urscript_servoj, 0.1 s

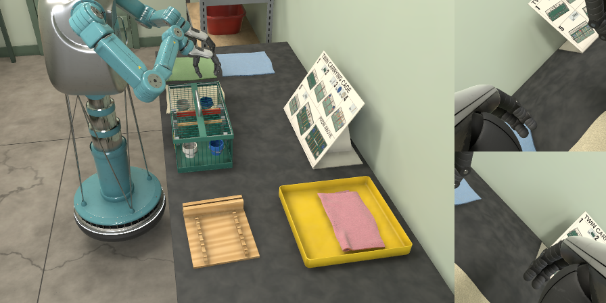R joints 44 27 -60 119 7 -93 61, 478 -101 960, 16 -4 -99, 99 2 16, 49, tips 15 15 124, 21 79 125, 4 79 125. L joints 43 26 -58 117 8 -88 59, 481 80 958, 15 -2 -99, -99 7 -16, 48, tips 15 -15 124, 21 -78 125, 4 -79 125. Torso joints 364. Base. Camera 296 -1829 1855, 12 79 -60, 99 -15 -1
servoj([0.7759, 0.4744, -1.0394, 2.0687, 0.1210, -1.6201, 1.0609]) # right
rq_move(126) # right
set_thumb([0.015, 0.015, 0.124]) # right
set_index([0.021, 0.079, 0.125]) # right
set_middle([0.004, 0.079, 0.125]) # right
servoj([0.7583, 0.4494, -1.0142, 2.0449, 0.1481, -1.5421, 1.0247]) # left
rq_move(127) # left
set_thumb([0.015, -0.015, 0.124]) # left
set_index([0.021, -0.078, 0.125]) # left
set_middle([0.004, -0.079, 0.125]) # left
set_torso([0.364])
set_base([0.000, 0.000, 0.0000])

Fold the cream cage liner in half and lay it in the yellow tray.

servoj([0.6923, 0.4837, -1.0722, 2.0818, 0.0878, -1.6213, 1.0945]) # right
rq_move(125) # right
set_middle([0.005, 0.079, 0.125]) # right
servoj([0.6763, 0.4581, -1.0492, 2.0581, 0.1142, -1.5386, 1.0526]) # left
rq_move(125) # left
set_thumb([0.016, -0.015, 0.124]) # left
set_index([0.021, -0.078, 0.126]) # left
